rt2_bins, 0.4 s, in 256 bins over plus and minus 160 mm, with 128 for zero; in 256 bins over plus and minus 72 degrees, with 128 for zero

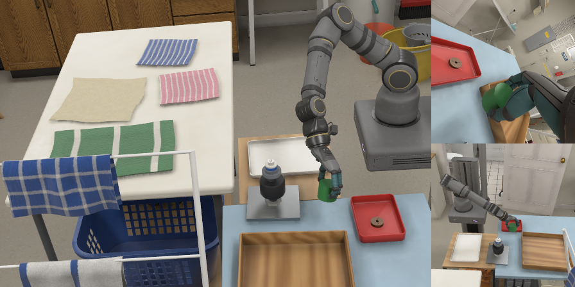R 318 399 127, 14 21 -97, -44 89 13, 45, tips 13 10 105, 18 68 105, 3 67 105. Base. Camera 467 1647 1221, 8 -80 -59, -99 -3 -10

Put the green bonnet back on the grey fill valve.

0 168 103 172 122 123 140 159 128 128 128 128 128 128 128 128 128 128 128 128
